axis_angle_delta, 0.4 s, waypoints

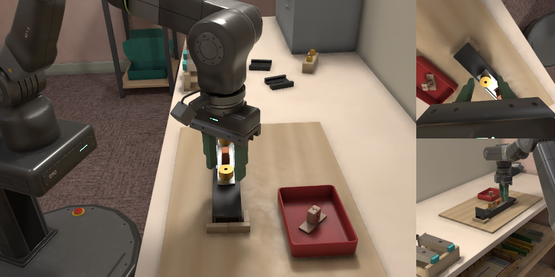R 686 -149 73, 0 0 -100, -96 26 1, 50. Camera 889 -666 482, -35 77 -53, 92 38 -6

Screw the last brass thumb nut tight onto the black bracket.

position: -4.9 3.6 5.6; rotation: -0.20 -0.78 0.59 15.9
